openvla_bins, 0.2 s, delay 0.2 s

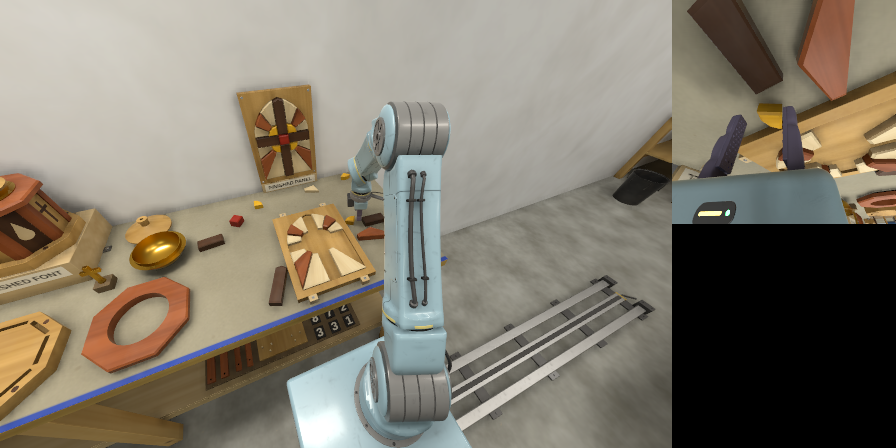R 81 -26 829, 0 71 70, 5 70 -71, 45. Base. Head -22 45. Camera 1456, 0 -71 -71

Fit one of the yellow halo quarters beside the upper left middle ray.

123 130 131 128 127 127 158 128 128 128 128 128
